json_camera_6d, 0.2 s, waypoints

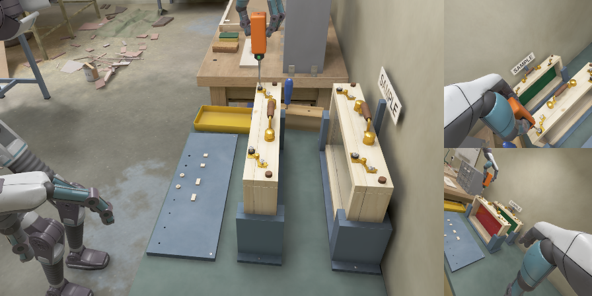R -255 134 563, 33 67 67, 88 -48 4, 119, tips 21 -14 152, 30 130 154, 6 130 155. L 103 -332 968, 7 79 61, -93 -17 32, 34, tips 29 -30 153, 28 -87 154, 6 -83 153. Base. Camera 783, -6 -78 -62
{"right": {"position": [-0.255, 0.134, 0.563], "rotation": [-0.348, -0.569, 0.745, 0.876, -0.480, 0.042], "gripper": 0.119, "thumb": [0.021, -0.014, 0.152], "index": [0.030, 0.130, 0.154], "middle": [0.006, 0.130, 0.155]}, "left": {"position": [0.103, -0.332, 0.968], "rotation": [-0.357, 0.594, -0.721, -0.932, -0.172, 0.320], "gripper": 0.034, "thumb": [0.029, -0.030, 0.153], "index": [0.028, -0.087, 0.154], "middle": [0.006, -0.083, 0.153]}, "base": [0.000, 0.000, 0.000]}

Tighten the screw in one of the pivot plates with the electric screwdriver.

{"right": {"position": [-0.254, 0.135, 0.563], "rotation": [-0.348, -0.569, 0.745, 0.877, -0.479, 0.042], "gripper": 0.119, "thumb": [0.021, -0.014, 0.152], "index": [0.030, 0.130, 0.154], "middle": [0.006, 0.130, 0.155]}, "left": {"position": [0.105, -0.322, 0.976], "rotation": [-0.371, 0.593, -0.715, -0.927, -0.188, 0.324], "gripper": 0.019, "thumb": [0.026, -0.066, 0.141], "index": [0.029, -0.062, 0.147], "middle": [0.007, -0.074, 0.150]}, "base": [0.000, 0.000, 0.000]}
